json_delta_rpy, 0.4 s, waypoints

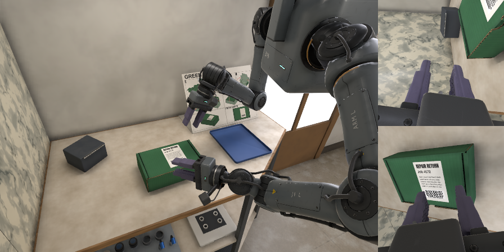R 366 -7 982, 39 16 -91, -84 -34 -42, 40. L 422 206 952, 86 -49 -17, -8 19 -98, 30. Base. Camera 428 713 1449, -6 -83 -56, -100 6 3

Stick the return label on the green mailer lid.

{"done": true}
